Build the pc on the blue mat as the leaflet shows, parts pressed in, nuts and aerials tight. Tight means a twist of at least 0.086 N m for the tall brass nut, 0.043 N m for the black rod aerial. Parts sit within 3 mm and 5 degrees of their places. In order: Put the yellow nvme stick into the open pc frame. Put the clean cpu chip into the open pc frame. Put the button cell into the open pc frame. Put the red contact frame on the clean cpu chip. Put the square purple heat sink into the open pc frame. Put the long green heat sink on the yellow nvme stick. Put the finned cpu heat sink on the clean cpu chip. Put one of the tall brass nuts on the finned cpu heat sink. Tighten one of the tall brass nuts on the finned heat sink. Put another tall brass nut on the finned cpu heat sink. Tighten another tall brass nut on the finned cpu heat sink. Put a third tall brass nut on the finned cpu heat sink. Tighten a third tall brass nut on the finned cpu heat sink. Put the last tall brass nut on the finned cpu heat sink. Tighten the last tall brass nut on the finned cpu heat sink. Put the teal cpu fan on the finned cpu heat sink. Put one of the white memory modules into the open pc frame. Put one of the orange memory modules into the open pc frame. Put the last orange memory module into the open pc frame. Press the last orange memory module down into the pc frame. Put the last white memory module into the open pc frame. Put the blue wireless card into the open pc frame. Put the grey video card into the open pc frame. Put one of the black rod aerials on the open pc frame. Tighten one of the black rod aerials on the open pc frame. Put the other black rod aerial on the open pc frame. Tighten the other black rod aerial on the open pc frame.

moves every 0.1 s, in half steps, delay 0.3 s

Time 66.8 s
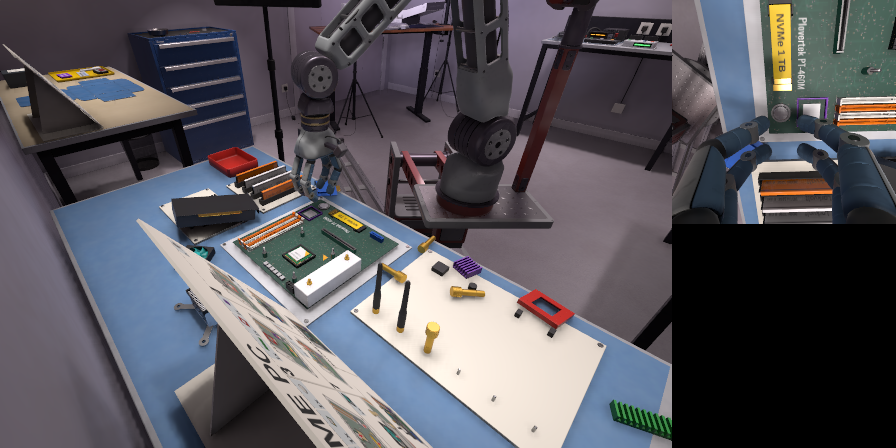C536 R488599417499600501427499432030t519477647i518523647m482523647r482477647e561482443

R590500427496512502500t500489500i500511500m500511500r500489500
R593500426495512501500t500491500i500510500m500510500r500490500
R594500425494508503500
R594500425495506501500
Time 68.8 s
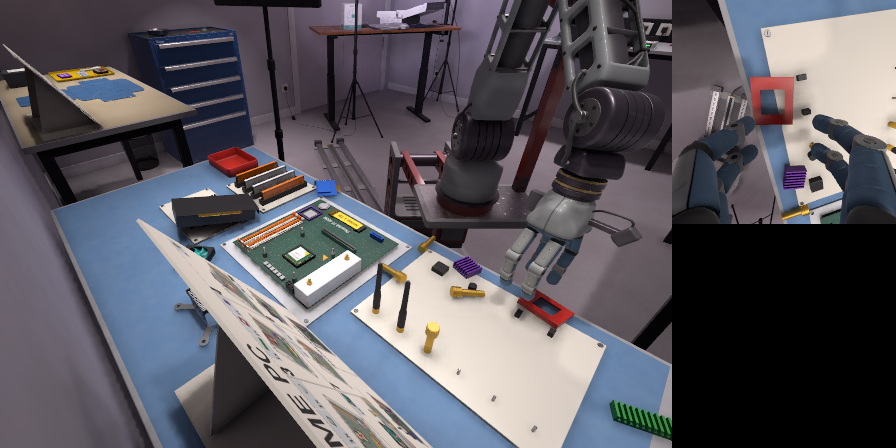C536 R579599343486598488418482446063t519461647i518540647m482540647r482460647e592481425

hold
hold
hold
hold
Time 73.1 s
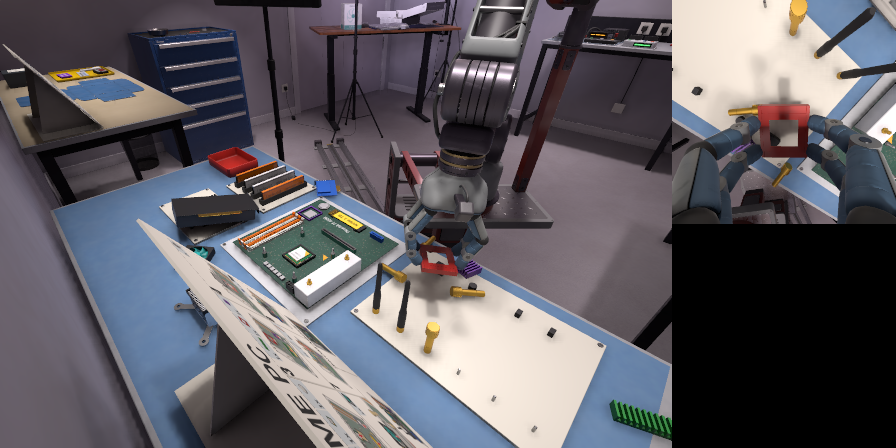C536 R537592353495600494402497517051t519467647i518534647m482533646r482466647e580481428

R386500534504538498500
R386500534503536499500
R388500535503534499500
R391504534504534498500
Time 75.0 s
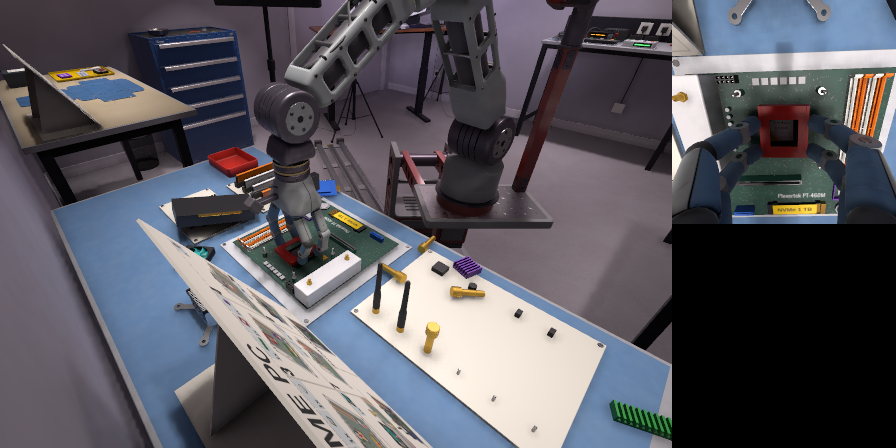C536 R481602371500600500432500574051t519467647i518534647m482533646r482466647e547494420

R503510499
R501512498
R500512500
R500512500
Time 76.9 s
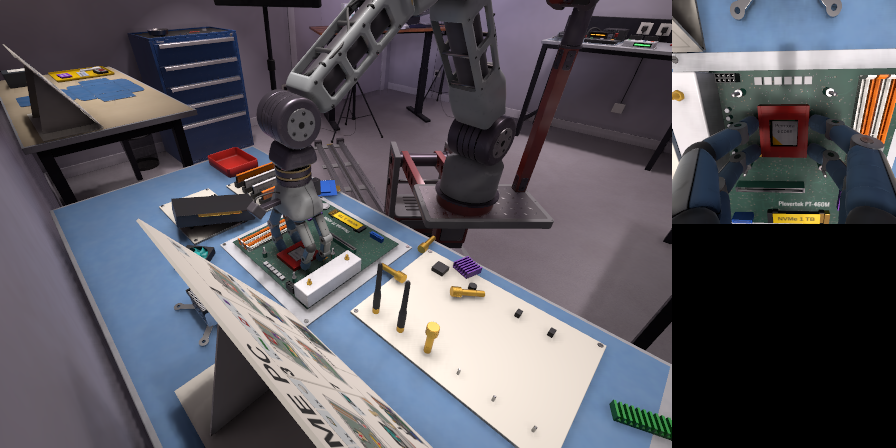C536 R481605371501600497431502572054t519465647i518535647m482535646r482464647e546494420

hold
hold
hold
R513472498500502500500t500504500i500496500m500496500r500504500
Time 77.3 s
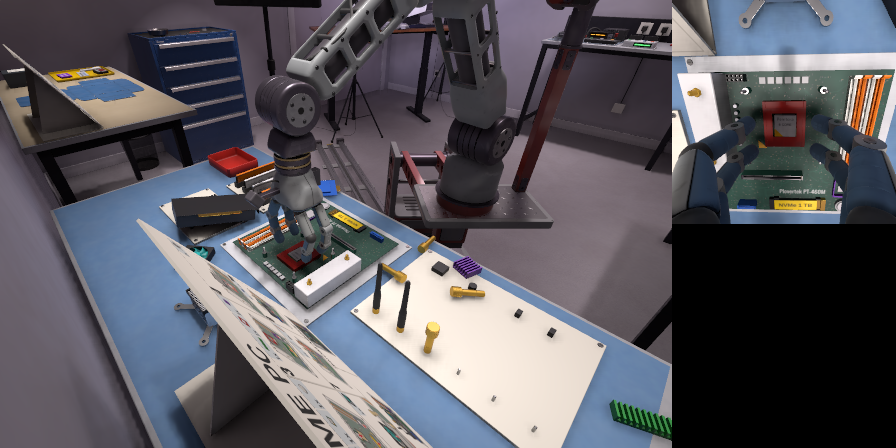C536 R481600371501600497431502572062t519460647i518539647m482539646r482461647e548493421

R532448497500506500500t500505500i500495500m500495500r500505500
R567456495498512499500t500505500i500495500r500505500
R602484491499518497500t500502500i500498500m500498500
R623494490499518497500t500506499i500492499m500492499r500508499
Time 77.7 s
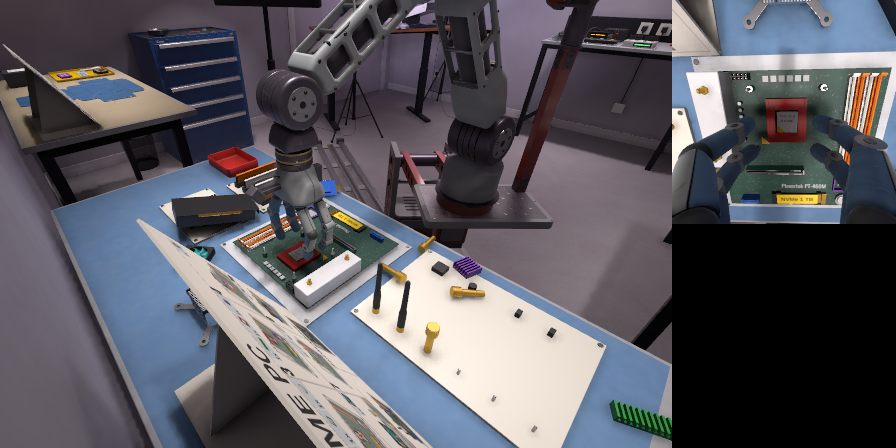C536 R483596371500600497432502573060t519462647i518538647m482538646r482462647e549492422

R628498490499516497500t500502500i500498500m500498500r500502500
R628500490499516497500t500504499i500495499m500495500r500505499
R628500490499514497500t500499500i500502500m500502501r500498500
R628498490499512497500
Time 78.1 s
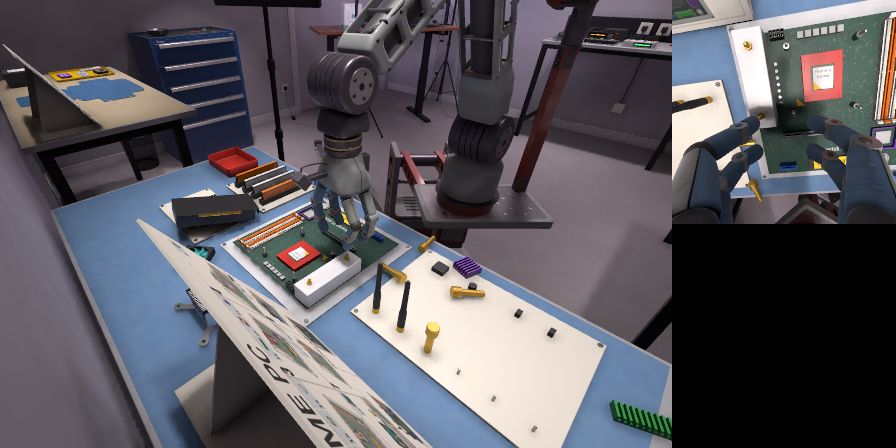C536 R505592369501600496441504581048t519468646i518532646m482532646r482469646e563485427

R628498490499510497500i500502501
R628500490499508497500
R625500491499506497500
R615506492499504497500
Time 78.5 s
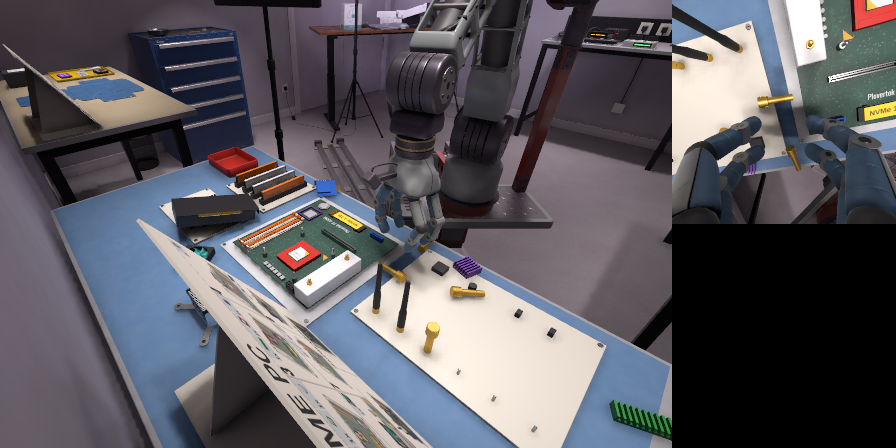C536 R533592366501600496450504586049t519468646i518532646m482532647r482468646e577480433

R599514492499502497500
R566530494499502497500
R532540497499502497500
R507530499
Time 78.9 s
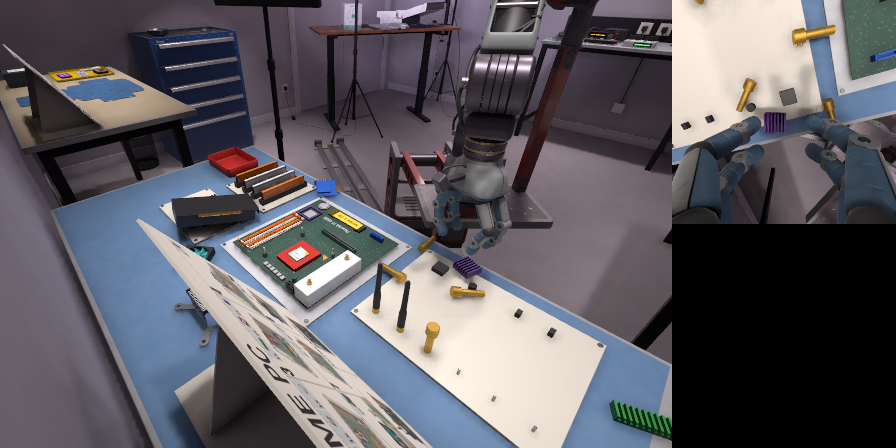C536 R558593365502600495453505588049t519467646i518533647m482533647r482467646e587478439

R500512500
hold
hold
hold
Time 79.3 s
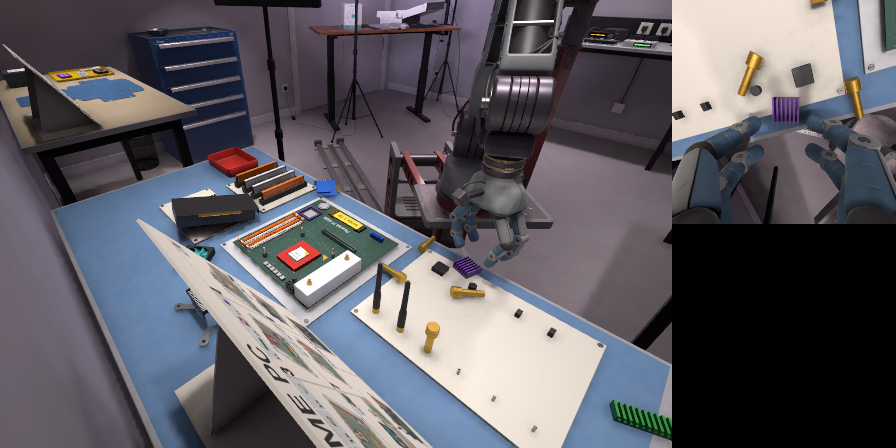C536 R565599364502600495454506589049t519467646i518533647m482533647r482467646e587478437

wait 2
R498516496505504503500
R496530495510508506500
R498532496509506505500
R498522499
R500518500
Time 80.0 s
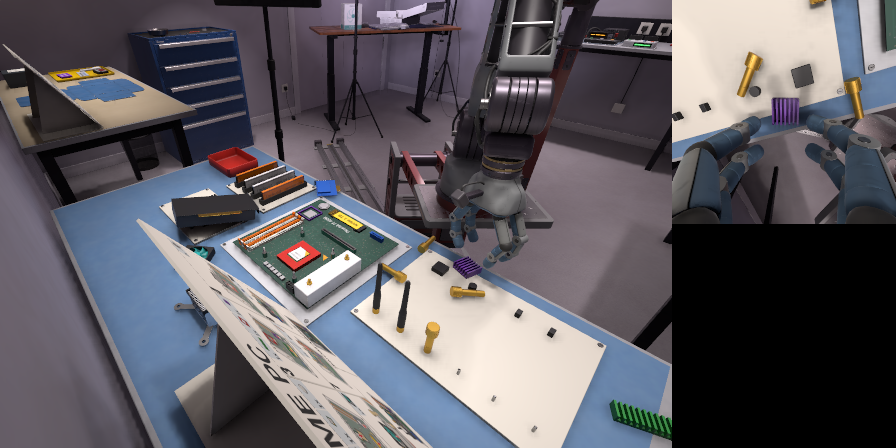C536 R564600364502600496455504589049t519467646i518533647m482533647r482467646e587478435

R500514500
R500508500
hold
hold
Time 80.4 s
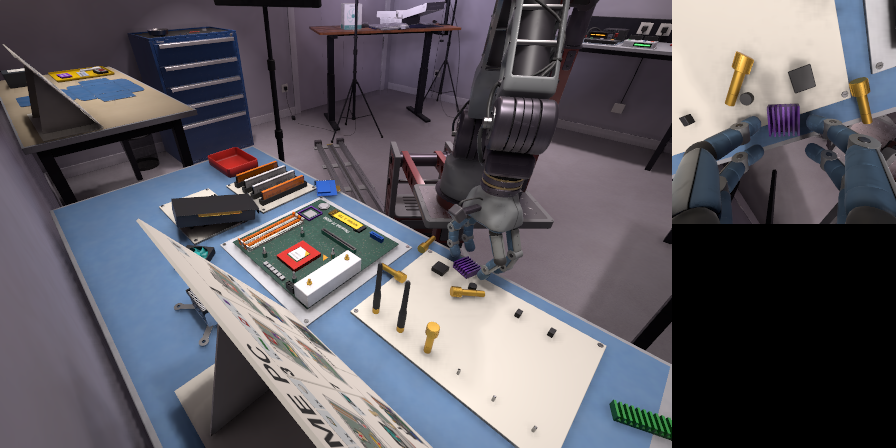C536 R564606363500600500458500591049t519467646i518533647m482533647r482467646e585480429

Rt500501500i500498500m500498500r500501500
Rt500505500i500494500m500495500r500505500
Rt500508500i500491500m500491500r500508500
Rt500510500i500489500m500489500r500511500
Rt500508500i500496500m500492500r500508500
Rt500504499i500492498m500493498r500506499
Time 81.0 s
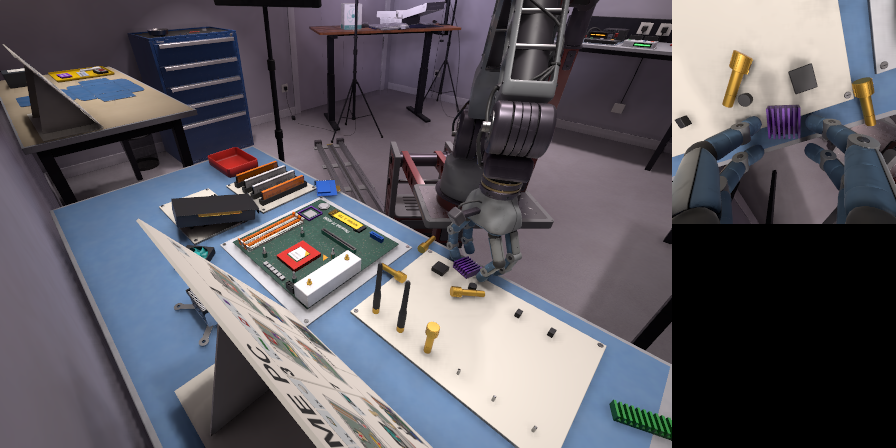C536 R564607363500600500457500590046t519469646i518531647m482531647r482469646e585480429

Rt500509497i500483494m500487495r500512496
Rt500514494i500475490m500481492r500519492
Rt500515494i500477491
Rt500518494i500475491m500489496r500512496
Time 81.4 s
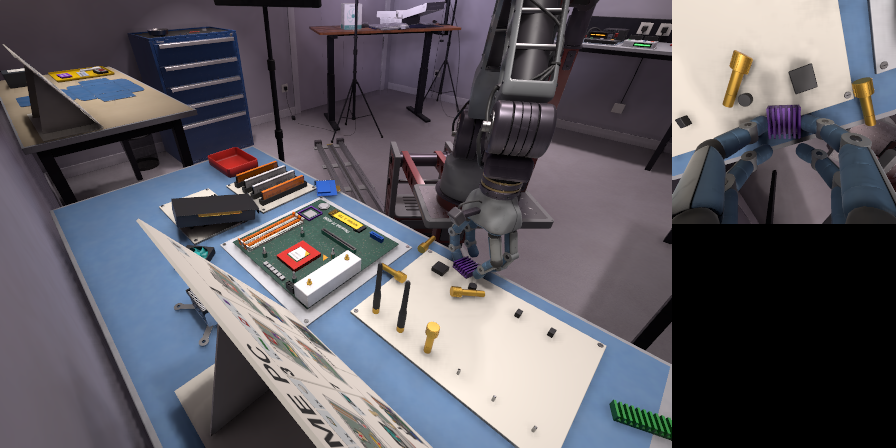C536 R564607363500600500457500590033t519476647i518525647m482521646r482479646e585480429

Rr500506498
hold
hold
R492474507500496500500
R479450513500490500500
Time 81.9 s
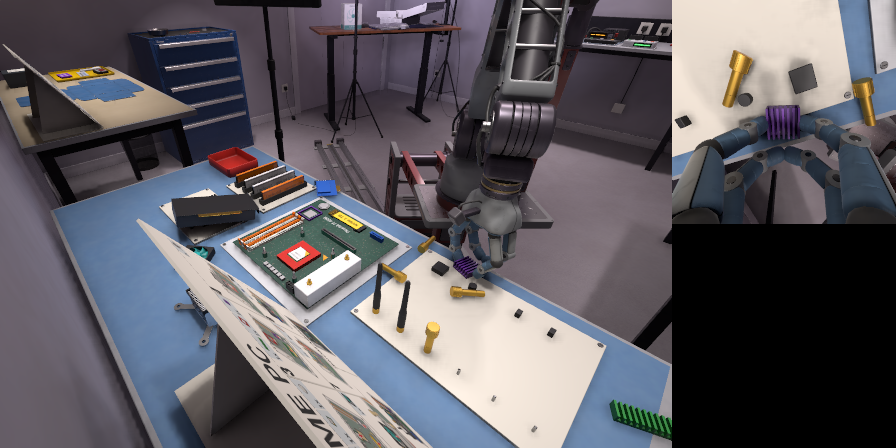C536 R564607363500600500457500590030t519477646i518523646m482506641r482494641e585480429

R450454531500490500500
R423476546500492500500
R406490557500494500500
R402498559500494500500
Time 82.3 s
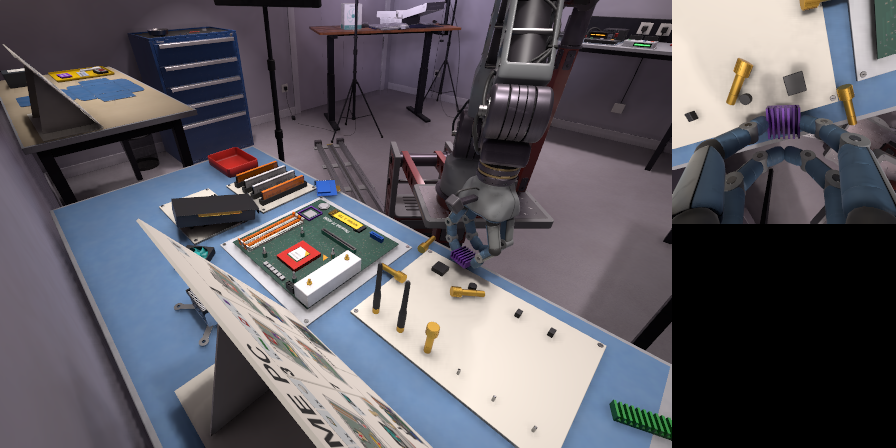C536 R561600365500600500453500588030t519477646i518523646m482506641r482494641e586479433

R398500562502494501500
R398500562501494503500
R398500562501492503500
R401502561501492503500
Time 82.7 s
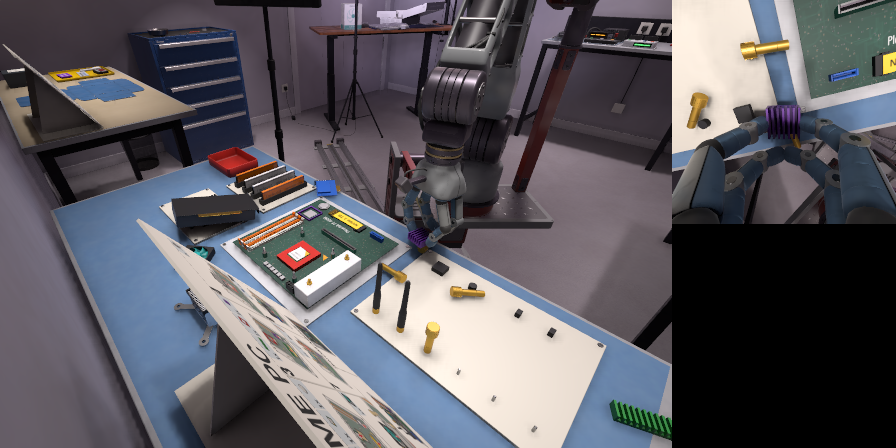C536 R541599378501600499449501586030t519477646i518523646m482506641r482494641e583478439

R401502561502492501500
R398500562502490501500
R398500562501488503500
R402502559501488503500
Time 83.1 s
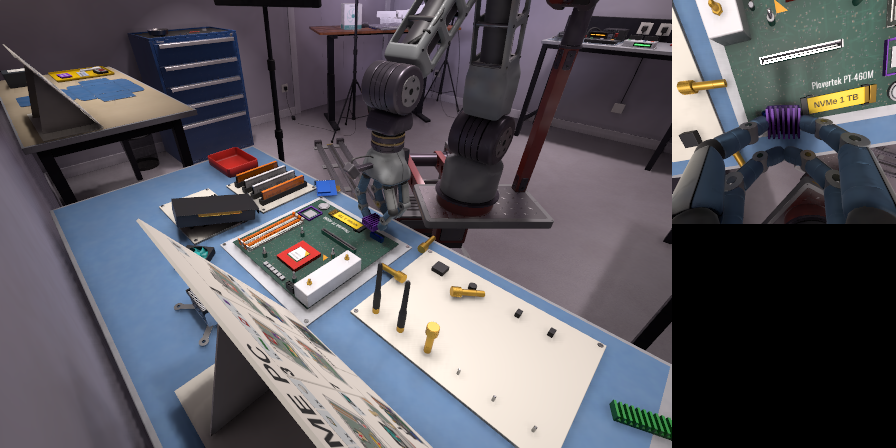C536 R520599391500600499445501583030t519477646i518523646m482506641r482494641e577479440

R409502554502488501500
R419504548502488501500
R442514536501490503500
R461522524501492503500
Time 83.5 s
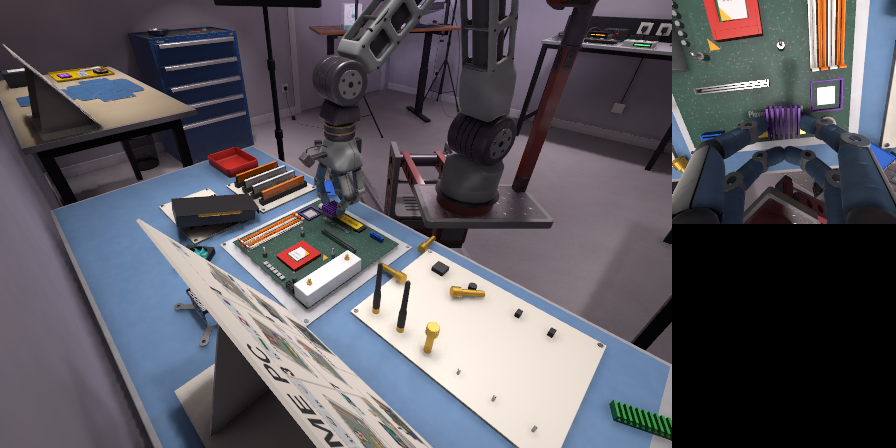C536 R499599404500600499438501578030t519477646i518523646m482506641r482494641e567481440

R480514511
hold
hold
hold
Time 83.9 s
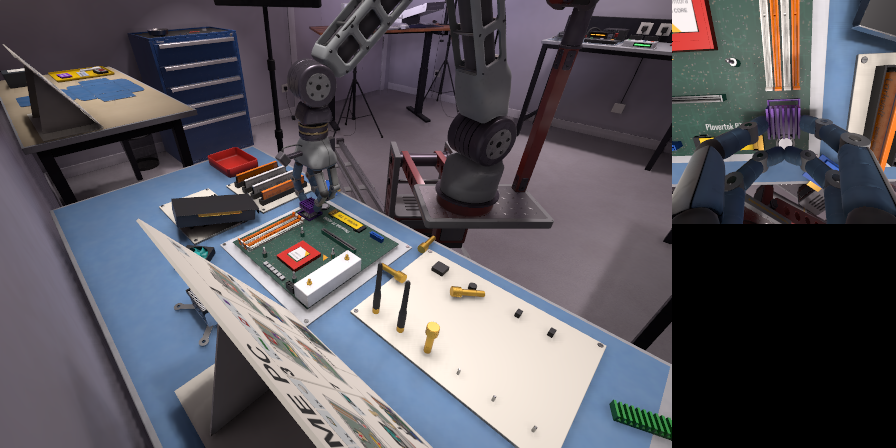C536 R487602411500600500433500574030t519477646i518523646m482506641r482494641e558484440

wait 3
R501504498
R504508498
R504510498500498500500
R504510498
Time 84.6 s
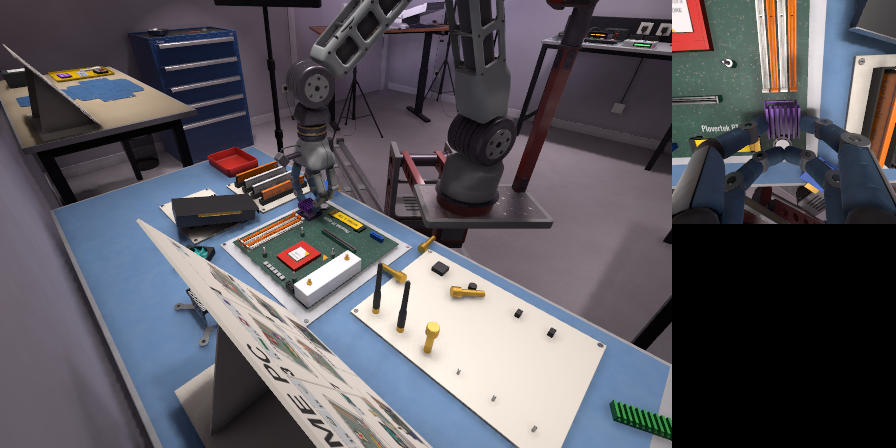C536 R487602411500600500433500574030t519477646i518523646m482506641r482494641e558484440

R503510499
R502510501
R500512500
R502514501
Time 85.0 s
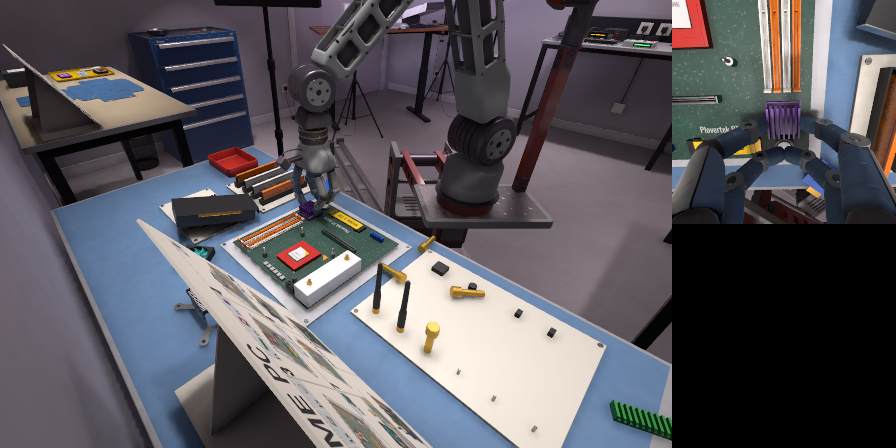C536 R488604410500600500432500573030t519477646i518523646m482506641r482494641e557484440

R502498501
hold
hold
hold
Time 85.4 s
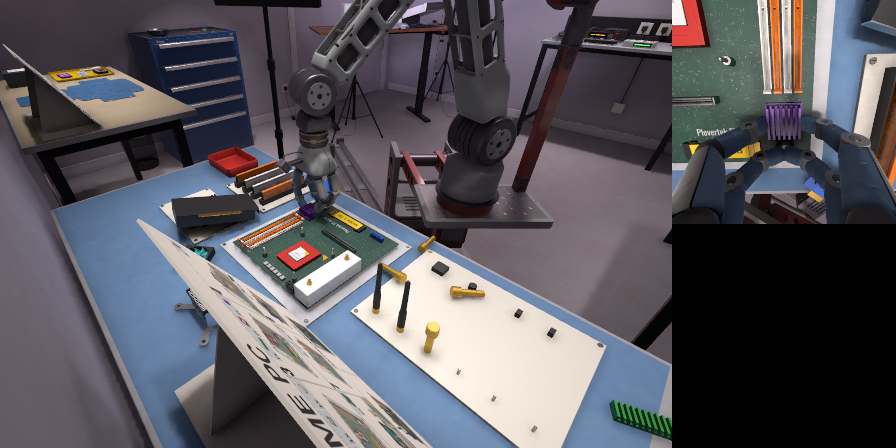C536 R488605410499600499432500573030t519477646i518523646m482506641r482494641e556484439

hold
hold
Rt500510497i500485496m500497499r500503499
Rt500501500i500498500m500499500r500501500
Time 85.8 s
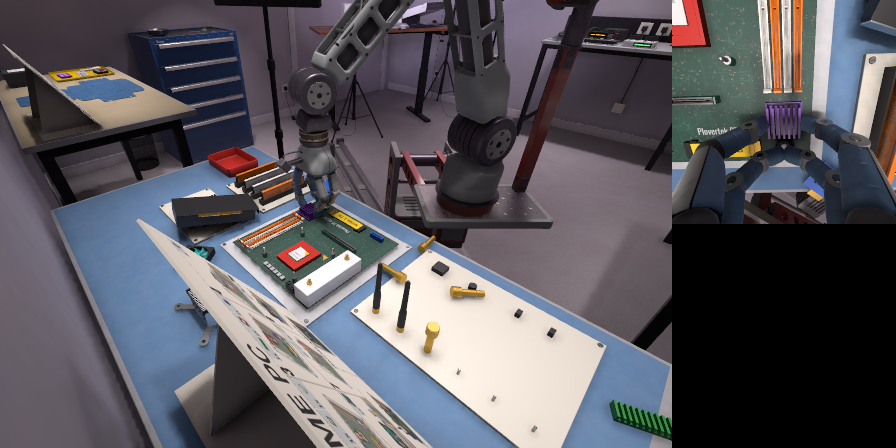C536 R488605410499600500432500573030t519477646i518523647m482506641r482494641e556484439

Rt500499500i500501500m500501500r500499500
R500500500501502498500
Rt500499500m500501500r500499500
Ri500500499m500501500r500499500
R500498500t500496500i500504500m500504500r500496500
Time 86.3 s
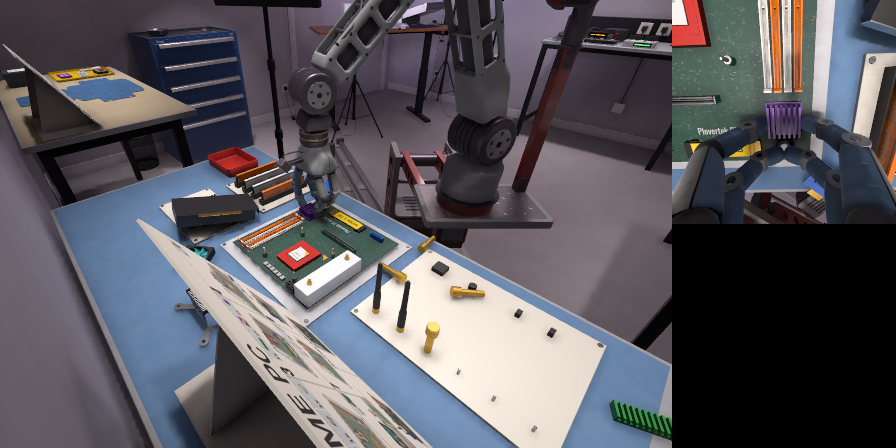C536 R488605410500600500432500573034t519476647i518525647m482507642r482492642e557484439

R500492500500498500500t500494500i500505500m500513503r500487503
R500482500502498497500t500496500i500504500m500516504r500484504
R499474497507500492500t500499500i500501500m500514504r500486504
R498478496508500491500t500502500i500498500m500509502r500491502
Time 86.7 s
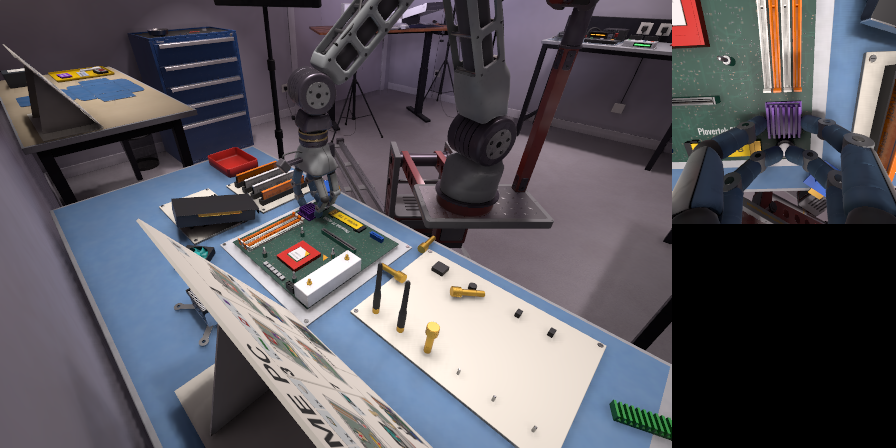C536 R488604410500600500433500574038t519473647i518527647m482510642r482490642e556484439

R498488496508500491500i500498500m500505501r500495501
Rm500503501
hold
hold
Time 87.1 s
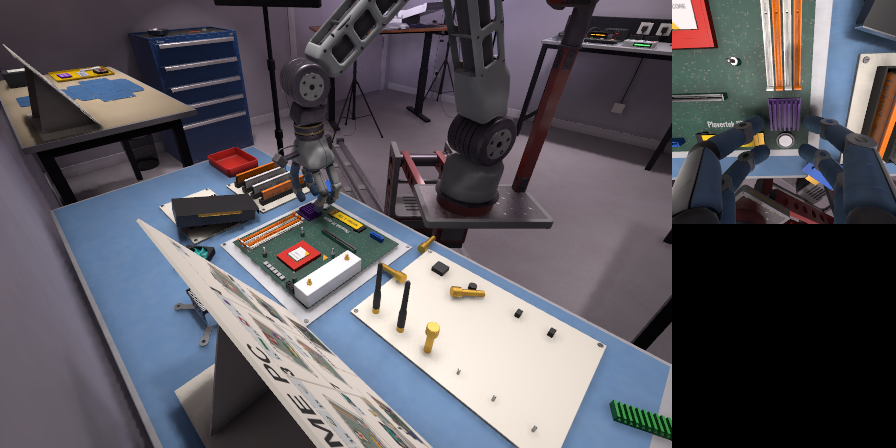C536 R488600410505600504432501573042t519471647i518529647m482525646r482474646e556485439

Rm500501500
Rt500502500i500498500m500498500r500501501
Rt500505500i500495500m500495500r500504501
Rt500505500i500495500
R500500500500502500500t500505500i500495500m500495500r500506500
Rt500505500i500495500m500495500r500506500
Rt500505500i500495500m500495500r500506500
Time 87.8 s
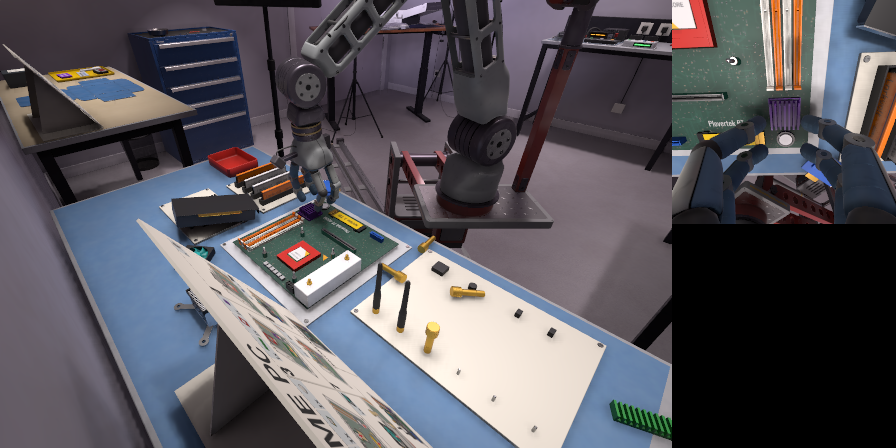C536 R488600410507600506432500574036t519474647i518526647m482526647r482474647e555485438

Rt500505500i500495500m500495500r500506500
Rt500505500i500495500m500495500r500506500
Rt500505500i500495500m500495500r500506500
R500504500t500505500i500495500m500495500r500506500
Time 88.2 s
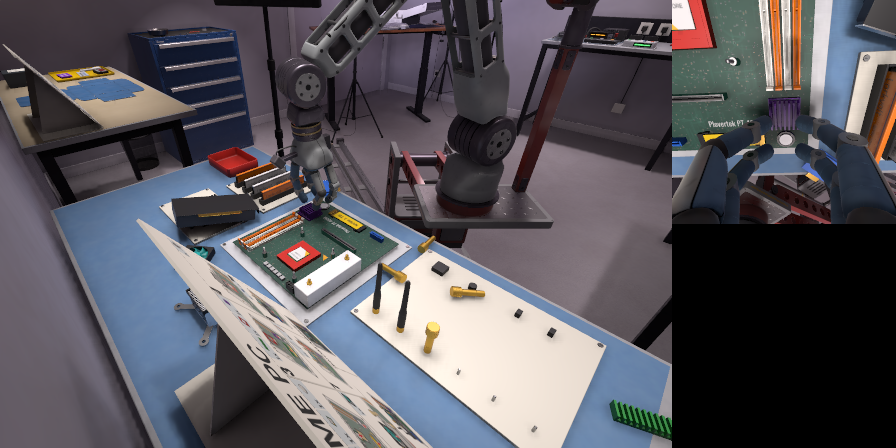C536 R488600410507600506433500574023t519481647i518520647m482520647r482480647e555485438

R500508500t500505500i500495500m500495500r500506500
R500510500500498500500t500505500i500495500m500495500r500506500
R500508500t500505500i500495500m500495500r500506499
R500508500t500505500i500495500m500495500r500505499
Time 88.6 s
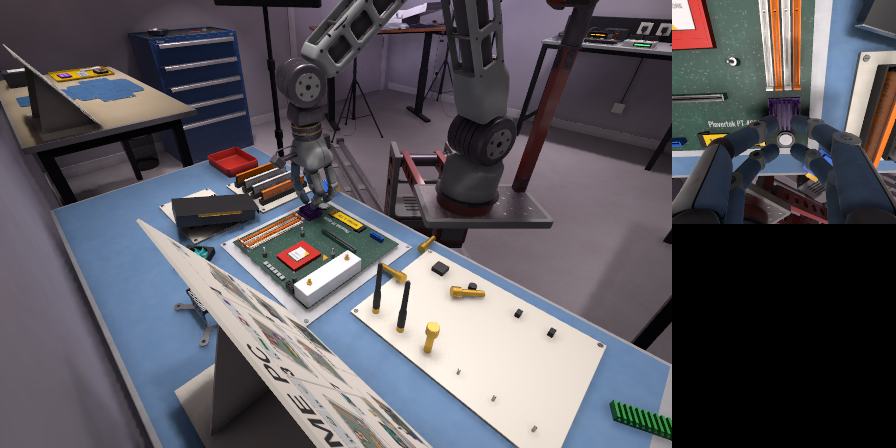C536 R488600410507600506433500574011t519487647i518514647m482514647r482487647e555485438

R501512498t500504500i500495500m500495500
R501516498i500495500m500495500
R503520499i500494500
R503524499t500509496i500487495m500487494r500513494
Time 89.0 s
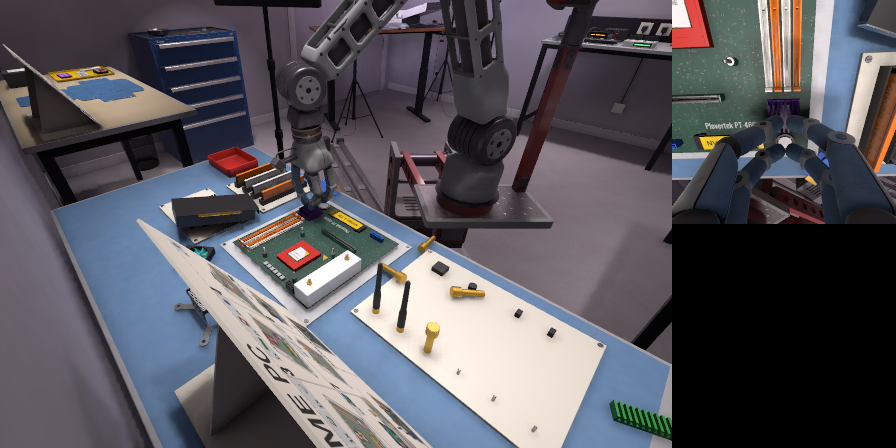C536 R487601410506600506432500574001t519493647i518510647m482509647r482494647e554485438

R503526499t500516491i500478488m500475485r500525486
R502528501t500522487i500470481m500468478r500533479
R502530501
R502534501
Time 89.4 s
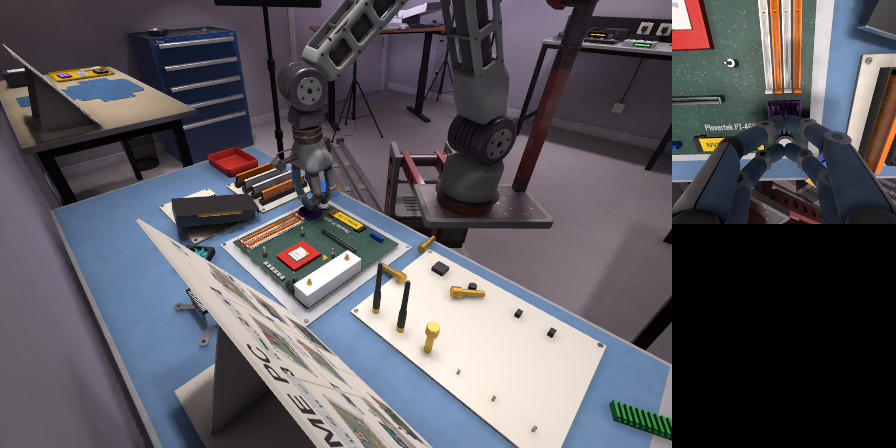C536 R487601410505600505432500574000t519495646i518507646m482506648r482494647e554485438

R502536501
R500500500502500497500
R499500502
R499502502504502498500
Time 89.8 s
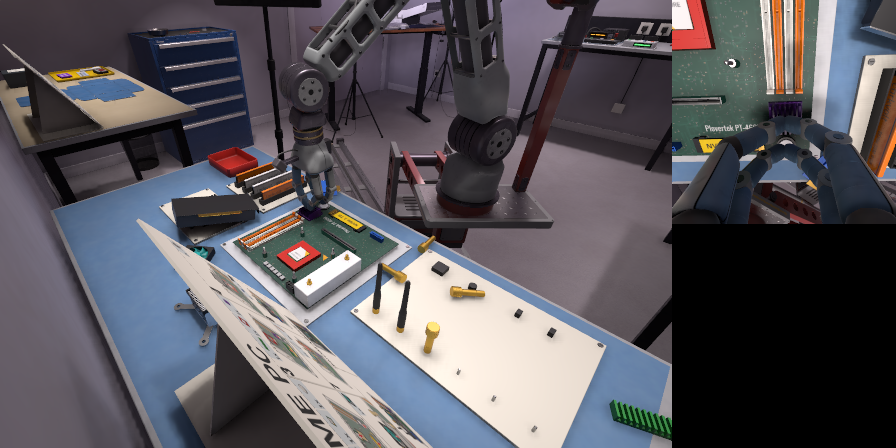C536 R487602410505600504432501573000t519497645i518507645m482505647r482495646e554485438

hold
hold
hold
R500486500504500498500
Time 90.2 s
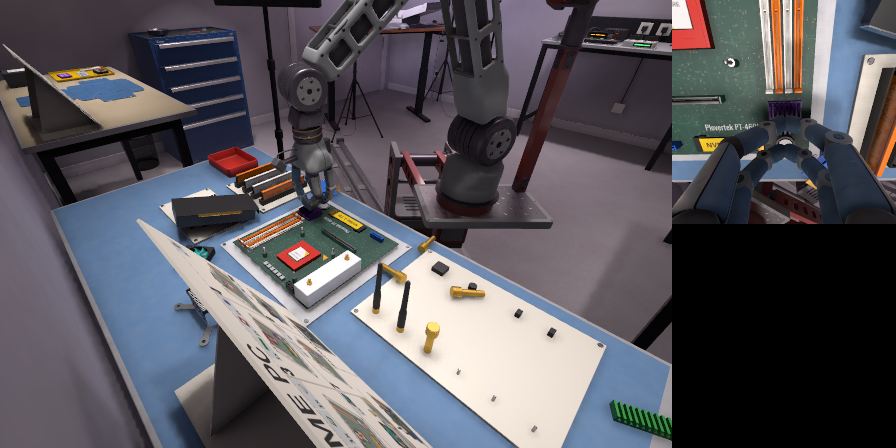C536 R487602410506600504432501574000t519497645i518507645m482505647r482495646e554485438

R500472500
R500474500
hold
hold
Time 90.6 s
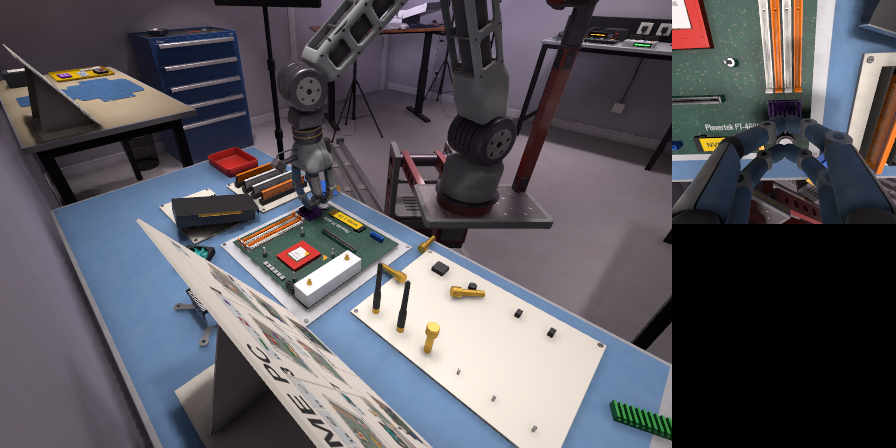C536 R487601410506600506433500574000t519497645i518507645m482505647r482495646e554485438

hold
R522500478498488499500t500517490i500474485m500473482r500527482
R547500451498476499500t500503496i500490494m500490492r500510492
R566500429496466500500t500485501i500510500m500511499r500489499
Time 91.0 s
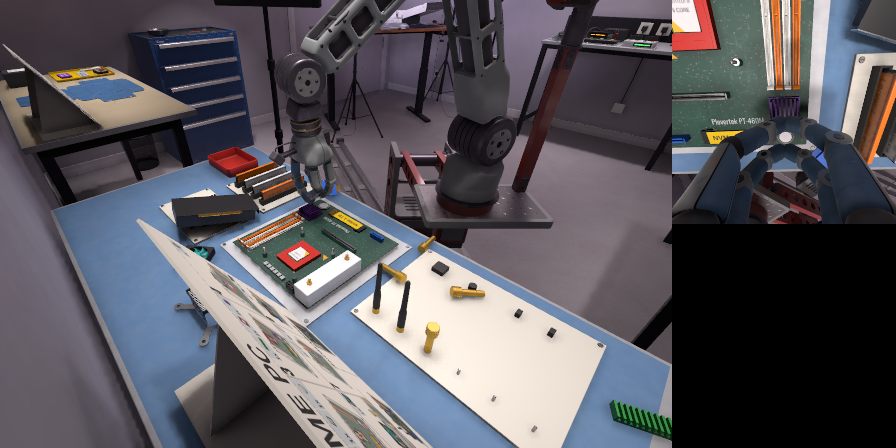C536 R487598410507600506433500574000t519497645i518507645m482505647r482495646e556485438

R577502417497460498500t500480502i500517502m500519501r500481501
R586500411497454498500t500483502r500482502
R588502407497452498500m500511501
R587502409494450499500i500504500
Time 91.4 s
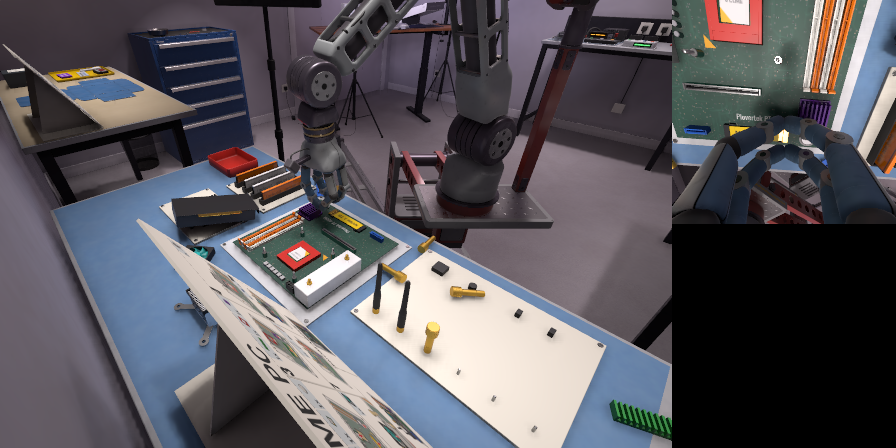C536 R496598401506600506422501563000t519493645i518507644m482507645r482494644e560484436

R588502407495450497500m500501500r500499500
R589500408495450497500t500501500
R588500407495450497500m500499500r500501500
R587500409494452499500m500499500
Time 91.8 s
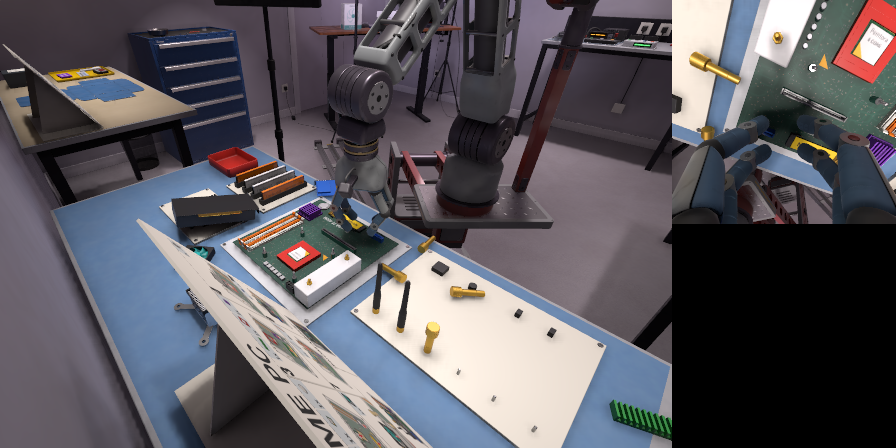C536 R514598381505600505405503531031t519476647i518523647m482523646r482476646e568483431

R588502407497452498500
R588502407497452498500
R588502407497452498500
R587502409496454500500
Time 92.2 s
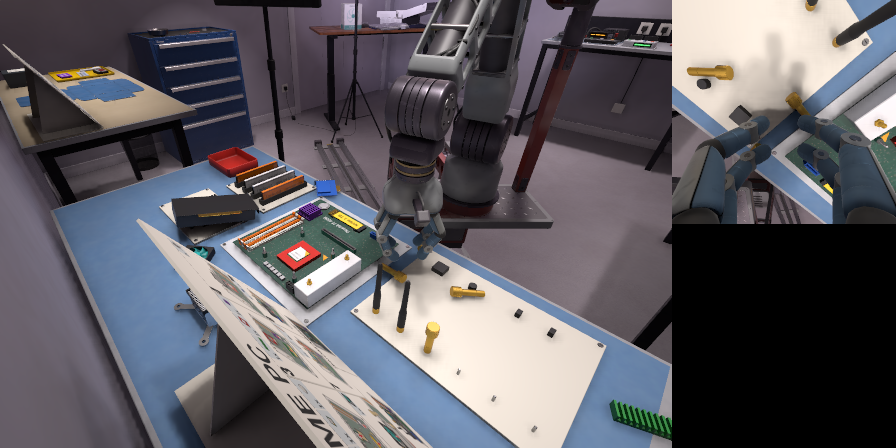C536 R533598361504600504400504495030t519477647i518523647m482523647r482477646e573483424

R588502407496454500500
R588502407497456498500
R587502409497456498500
R587502409497458498500
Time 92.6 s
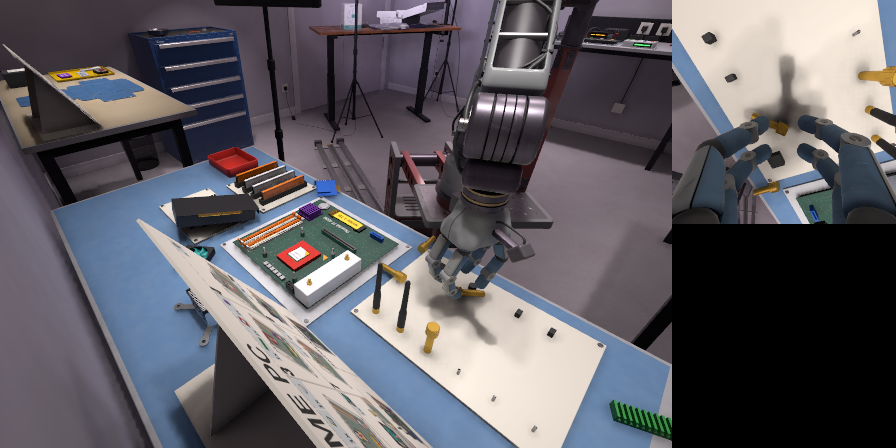C536 R551598341503600504408504460030t519477647i518523647m482523647r482477646e578486413

R588500407496460500500
R587502409497460501500
R586502411498460499500
R579504414498464499500
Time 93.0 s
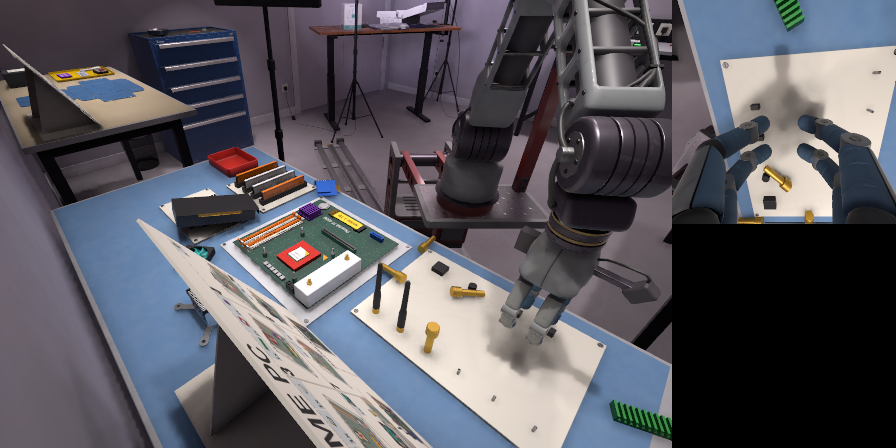C536 R570598321502600503426504432030t519477647i518523647m482523647r482477646e584492401

R571504423496470500500
R555512444497478501500
R538520462498484499500
R518516480
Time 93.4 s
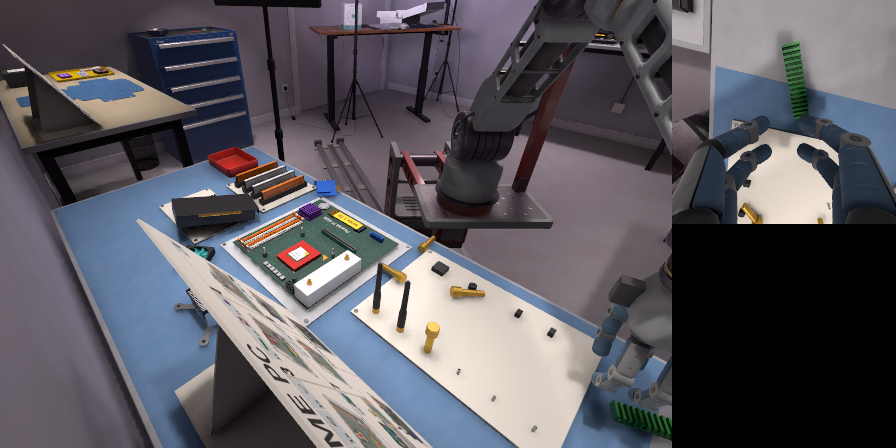C536 R588599302501600503449503414030t519477647i518523647m482523647r482477646e591501387

hold
hold
hold
R500500500
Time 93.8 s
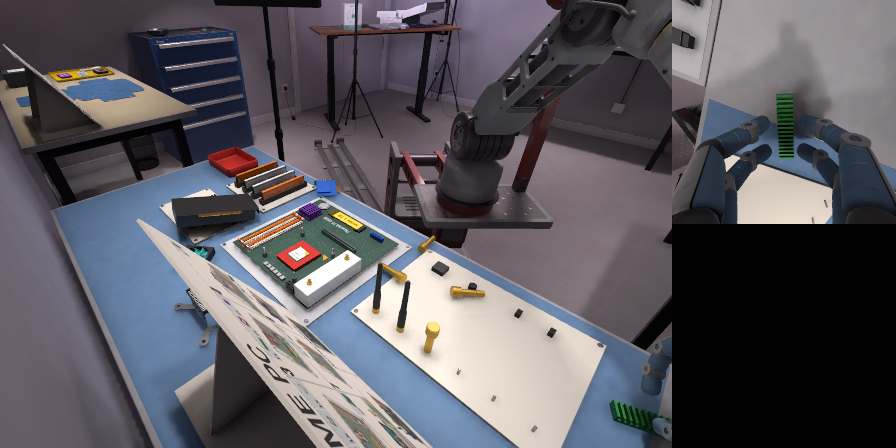C536 R597602293501600502460502408030t519477647i518523647m482523647r482477646e595507380

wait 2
R497512501499498502500t500497500i500503500m500503500r500497500
R495522501496498502500
R496526500i500502500
R497520501499500502500
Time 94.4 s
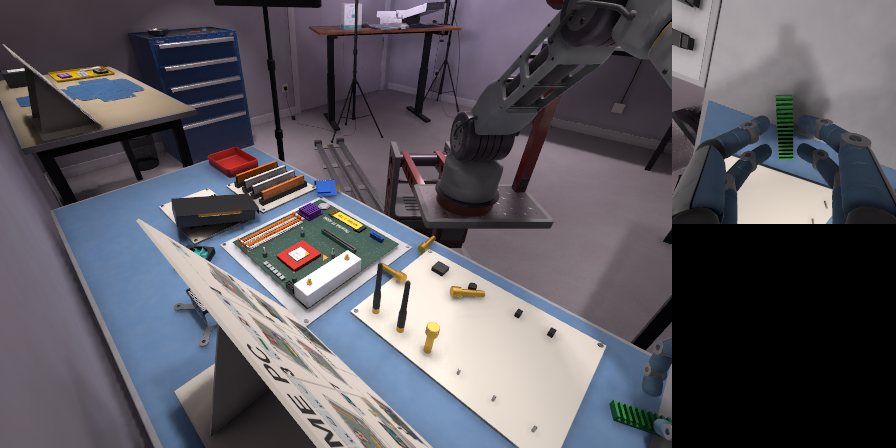C536 R597602293501600501460502409030t519477647i518523647m482523647r482477646e595507380

R500518500
R500514500
hold
hold
